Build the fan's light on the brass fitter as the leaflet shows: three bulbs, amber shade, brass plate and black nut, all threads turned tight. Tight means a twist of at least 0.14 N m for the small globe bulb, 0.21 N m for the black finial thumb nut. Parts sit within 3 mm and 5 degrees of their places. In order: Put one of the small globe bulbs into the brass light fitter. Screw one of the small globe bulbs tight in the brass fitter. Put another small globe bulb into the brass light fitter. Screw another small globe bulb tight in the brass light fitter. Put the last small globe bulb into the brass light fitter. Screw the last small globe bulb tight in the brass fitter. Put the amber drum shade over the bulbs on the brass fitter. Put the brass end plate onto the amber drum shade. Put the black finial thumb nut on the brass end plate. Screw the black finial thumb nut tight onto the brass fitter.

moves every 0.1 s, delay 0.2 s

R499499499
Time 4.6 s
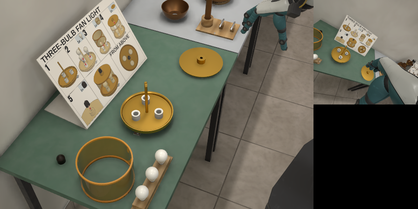C549 R570673460500600499423500564096t515488623i521606624m504606625r487607622l472604602e655583434

hold
Ri501500500r500489501l500498501
Ri502500500m501500500r500458494l502476507
Ri502500500m502500500r502437467l506446496
Rm502500500r503450448l507440468
Rl505463455
Rl501490465
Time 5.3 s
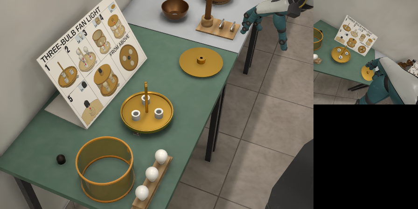C549 R570673460500600499423500564096t515488623i523605624m505606625r489549602l476561605e655583434

Rl500500486
Rr500501495l500501494
R499495499
R500488498e504493501
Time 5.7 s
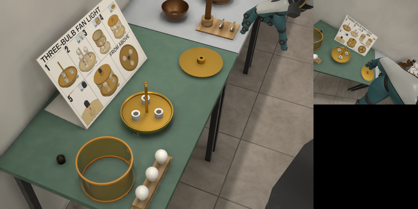C549 R570673460500600499423500564096t515488623i523606624m506606625r490539569l478539562e655583434

R500480498e504484502
R499473499e504478502
R499475499e503479502
R499478499e503481503
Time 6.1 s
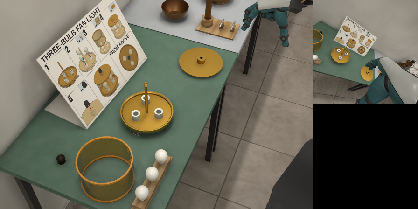C549 R570667460499600499423500564096t515488623i523606624m506606625r490540566l479539560e657577434

R499481500e502482504
R499486500e499483506
hold
hold
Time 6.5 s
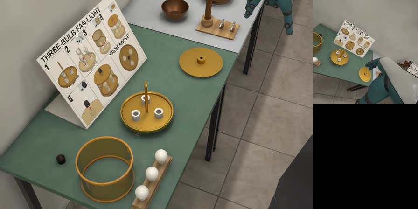C549 R570658460499600499423500564096t515488623i523606624m506606625r490540566l479539560e656568434

hold
hold
hold
B500500501
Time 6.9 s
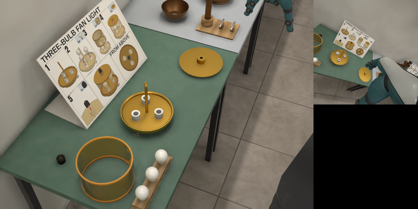C549 R570658460500600499423500564096t515488623i523606624m506606625r490540566l479539560e655568434

B499498506
B498495515
B498492525
B497489533
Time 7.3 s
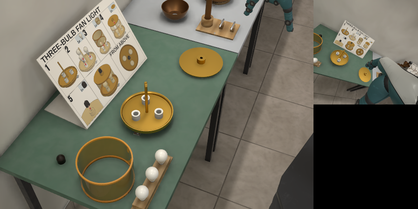C549 R569658460500600499422500563096t515488623i523606624m506606625r490540566l479539560e655568436

B496486541
B495484549
B495482556
B495480562
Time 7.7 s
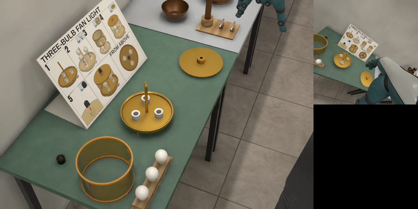C549 R563658459500600499416500554096t515488623i523606624m506606625r490540566l479539560e650568445

B494478568
B494476572
B494474578
B494474579
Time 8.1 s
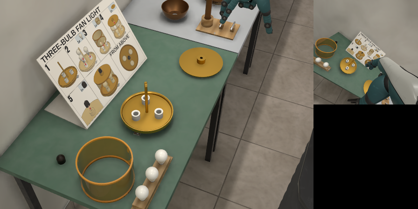C549 R552658453500600499407500537096t515488623i523606624m506606625r490540566l479539560e639568457

B493474582
B493473583
B493473583
B493473581
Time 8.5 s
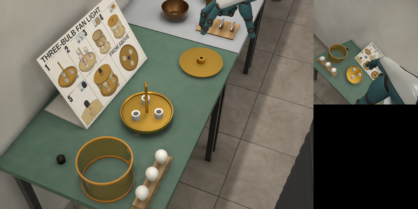C549 R540658445500600499401500514096t515488623i523606624m506606625r490540566l479539560e623568469

B494474579
B494475577
B494477572
B494478567
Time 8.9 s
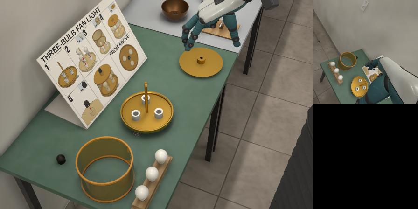C549 R530658433500600499401500490096t515488623i523606624m506606625r490540566l479539560e605568476

B495480562
R500499498 B495482555
B495484548
B496487540
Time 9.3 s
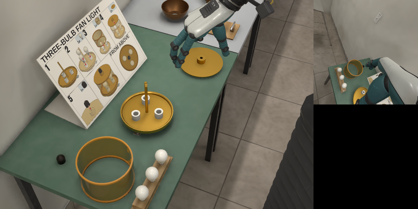C549 R524658422500600499405500470096t515488623i523606624m506606625r490540566l479539560e590567479

B497490532
B498493522
B499496514
hold
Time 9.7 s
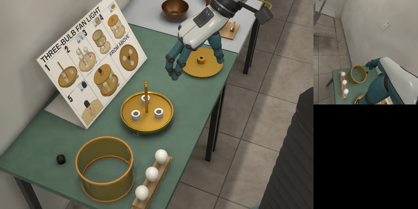C549 R521658415501600499408500460096t515488623i523606624m506606625r490540566l479539560e582567479

hold
hold
hold
hold
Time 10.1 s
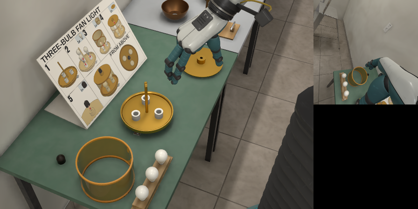C549 R521658414501600499409500458096t515488623i523606624m506606625r490540566l479539560e582567479

hold
hold
R501499497499501499500
R501500495497501499500
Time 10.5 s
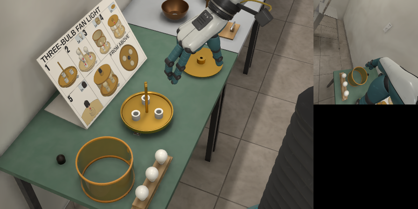C549 R521658414501600499409500458096t515488623i523606624m506606625r490540566l479539560e582568479

R501500495495501498500
R501500495494502497500
R500501494492503497500
R500501492491504496500
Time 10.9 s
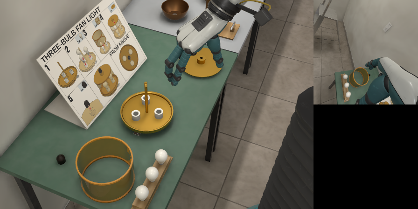C549 R521658413503600494408500460096t515488623i523606624m506606625r490540566l479539560e580570482

R501501490490504495500
R500500490488505494500
R500500489486505494500
R499500490485506493500
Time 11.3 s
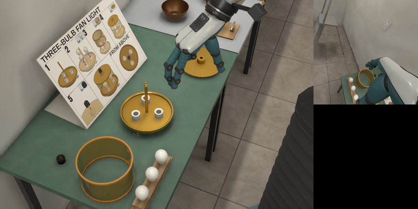C549 R522659409509598480406501465096t515488623i523606624m506606625r490540566l479539560e576574487

R499500489484507492500
R499499489483507491500
R498498489482508490500
R497497489481509489500
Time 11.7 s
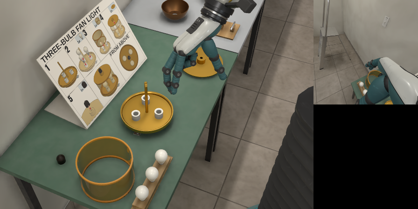C549 R521659404517587454404506474096t515488623i523606624m506606625r490540566l479539560e572584495

R496497490480509489500
R495497492479510488500
R494497493478511486500
R492496495478511486500
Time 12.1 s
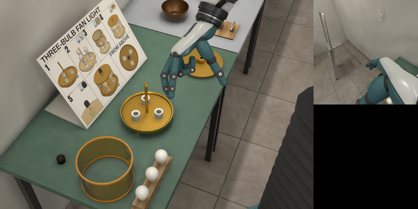C549 R520658400522570432402514483096t515488623i523606624m506606625r490540566l479539560e568597503

R491496496477512485500
R490497498477512484500
R489498500477512483500
R487499503476513482500
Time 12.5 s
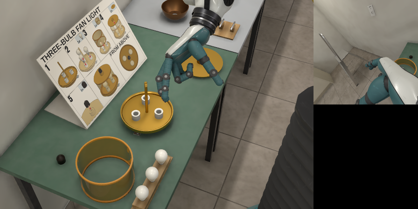C549 R516655397520538410406532492096t515488623i523606624m506606625r490540566l479539560e566615511

R486501506475514482500
R485503508475514481500
R484505510475514481500
R484508513475514480500
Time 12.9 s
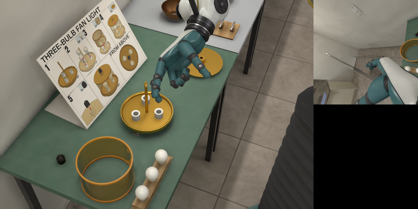C549 R510654400507500400416553494096t515488623i523606624m506606625r490540566l479539560e568637516

R484511515475514480500
R485514517474514479500
R486518518474515479500
R487521519474515479500
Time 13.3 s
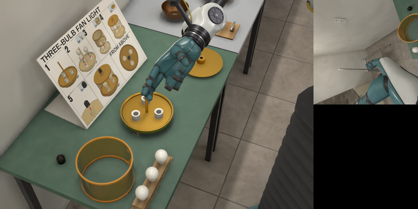C549 R502657407482465408433573486096t515488623i523606624m506606625r490540566l479539560e575658516

R488525520475514479500
R490528521475514480500
R492531521475515480500
R495533520476514480500
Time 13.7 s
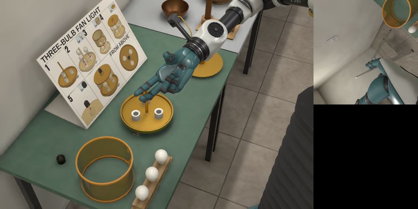C549 R495666417450445433453582468096t515488623i523606624m506606625r490540566l479539560e587679511

R498536519476514480500
R501538518476514481500
R504538517477514482500
R506539515478514482500
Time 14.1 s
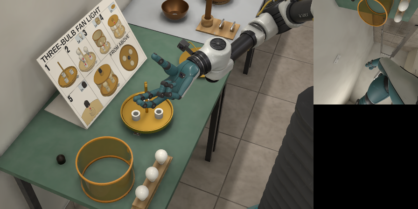C549 R493681428423446467468578447096t515488623i523606624m506606625r490540566l479539560e601695502

R507538515477515482500
R505534518472518481500
R500525520467521480500
R497520518466522480500
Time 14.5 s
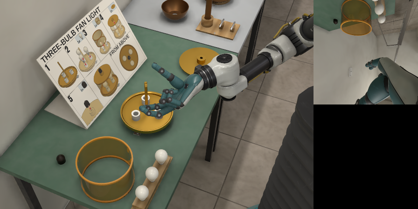C549 R495699438407464502473564428096t515488623i523606624m506606625r490540566l479539560e614705491

R499518512468520481500
R502519506470517482500
R505520501472515482500
R507520496474514483500
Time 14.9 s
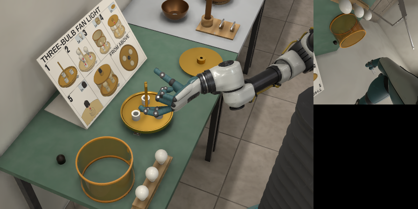C549 R495710446408502539463534413096t515488623i523606624m506606625r490540566l479539560e616711481

R509519492476512484500
R509517489478510485500
R510515487481508486500
R510512486484506487500
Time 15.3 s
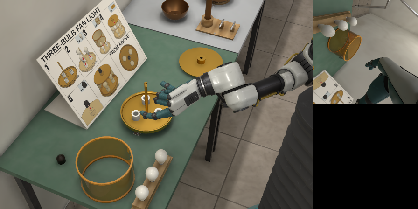C549 R498720445422540548452511413096t515488623i523606624m506606625r490540566l479539560e616715472

R509510486486505488500
R508507486488504490500
R507505487490503492500
R506504489492502493500
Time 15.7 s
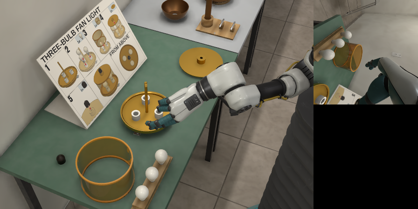C549 R503727440435563542446500416096t515488623i523606624m506606625r490540566l479539560e616717466

R504502492494501495500
R503500494496501497500
R502500496
R501499498499500499500
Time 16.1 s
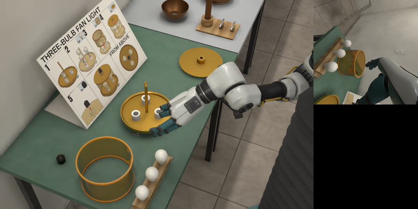C549 R506729436442573537443497418096t515488623i523606624m506606625r490540566l479539560e615717464

R500499499
hold
hold
hold
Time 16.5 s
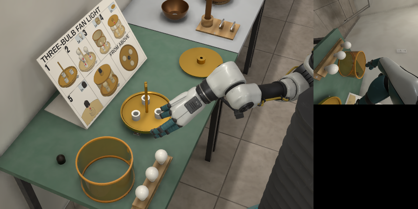C549 R506729435443574536443496418096t515488623i523606624m506606625r490540566l479539560e615717464

hold
R500498497
R500497497
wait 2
R497503497500505493500t500502501i500497501m500498500
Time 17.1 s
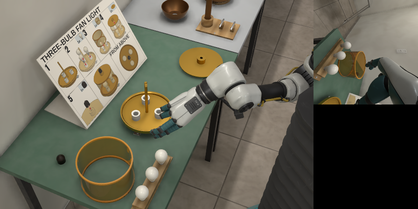C549 R506729435443574536443496418096t515488623i523606624m506606625r490540566l479539560e615717463

R494508494499511484500t500512501i500485501m500488500
R489518490496518474500t500511501m500488500
R487528489493524467500t500513501i501489500m500488500
R485534490490530463500t500512500i501491500m500488500
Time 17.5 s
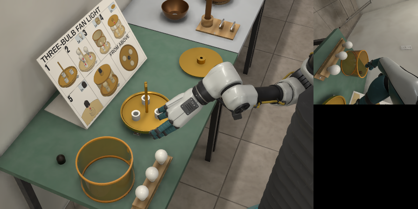C549 R505732434459582540434504425086t515495624i523595626m506599625r490540566l479539560e605719453

R486535492488533464500t500510500i500496500m500490500
R488532494487532469500t500504500i500496500m500495500
R491526496487528475500t500503500m500498500
R496520498491518485500t500514499i499492500m500493499r500500498l500500498
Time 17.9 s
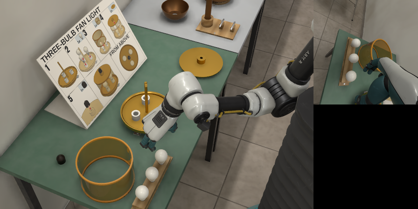C549 R501747430523593530418535455061t515509625i524585626m506585625r490540566l479539560e580715447

R500515499496509494500t500504500i500498500m500497500r500500499l501500500
R502508499t500498500i500501500m500501500r500500501
Rt500493500r500500501l500500501
hold
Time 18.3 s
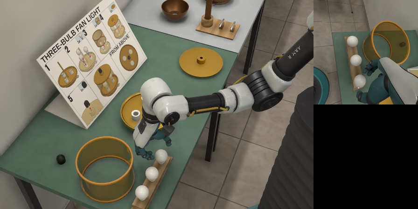C549 R500756428546588512417547470050t515516624i523581626m506581625r490540565l479539559e574712448

hold
R500499500500500500500
hold
R501500499t500506500i500495500m500495500
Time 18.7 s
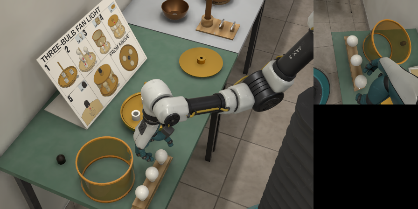C549 R500756428546588512417547470058t515510624i524583626m506583625r490540566l479539560e574712448

R502504500499500500500
R502508500t500506500m500495500
R502511501t500504500i500495500m500495500
R501511500t500504500i500494500m500495500
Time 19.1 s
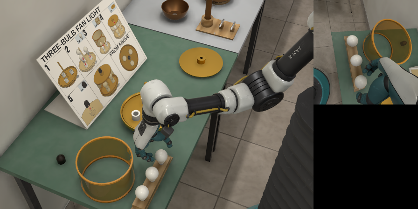C549 R500758428546588511417547470049t515515624i524579626m506579625r490540566l479539560e575712449

R501510499i500494500m500495500
R501506499t500504500i500494500m500495500
Rt500504500i500494500m500495500
Rt499500500i500494500m500495500
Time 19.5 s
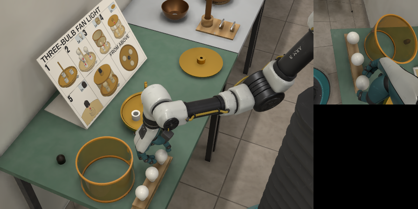C549 R500763428546588511417547469038t515519624i524573626m506573625r490540566l479539560e575713448

Rt500501500i500498500m501500500
Rt501509499i499496499m500498499r500500499l500500499
Rt502518497i499493498m500495498r500500497l501500497
R501494499t502522495i499490497m499491497
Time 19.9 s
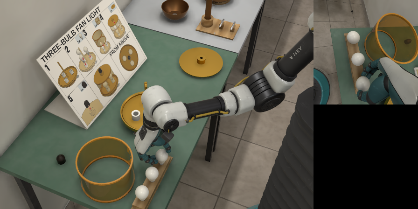C549 R500763429546588511417547470036t515519625i524569626m506570625r490540566l478539560e576713448

R501486499i499489497r500500497l501501497
R500479500t502521495i498487497m500489497r500500497
R500475500500499500500r500500497l500500498
R499476505500496501500m500490497r500500497l500500498
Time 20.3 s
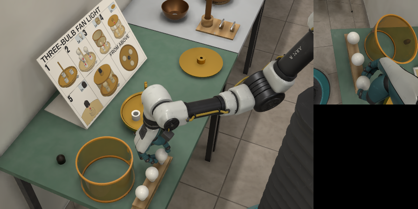C549 R500760428546588511417547470033t515522624i524569626m506570625r490540563l479540556e575712449

R497479513500492502500
R493483526500487502500r500501497l500501498
R487484538501483503500
R481485546500482504500
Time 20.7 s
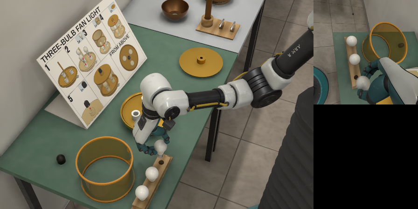C549 R499751433543589514419545463032t515521625i524569626m506569625r490540559l479540554e573710455

R476485548499483505500r499501498l500501498
R473486547499485504500
R471486545500486503500
R470486545500488501500r500502499
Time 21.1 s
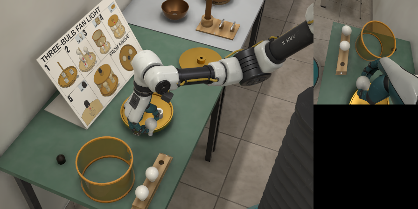C549 R490745452533591524429541443032t515521625i524569626m506569625r490541557l478541552e566702471

R472487546500489500500
R483490545501491499500
R497493542502492498500
R512498538502493497500
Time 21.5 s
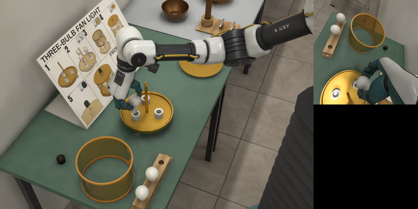C549 R477741472528592529439540431032t515521625i524569626m506569625r490543556l478542551e555691475

R524503533502494496500
R528508526502495496500
R522511516502496498500
R514514508501497499500
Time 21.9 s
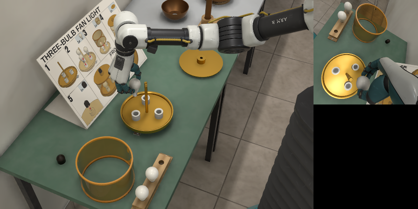C549 R482742488529589534449545427032t515521625i524569626m506569625r490543556l478542551e559688485

R507515502500498499500
R503512500500498499500
hold
hold
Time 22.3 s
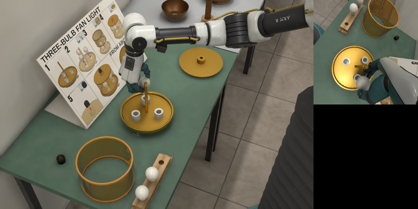C549 R487748491530588536452547425032t515521625i524569626m506569625r490543556l478542551e561689486

hold
R502498499
hold
Rt502524493i498487496m500489496
R502499498502500501500i498486496
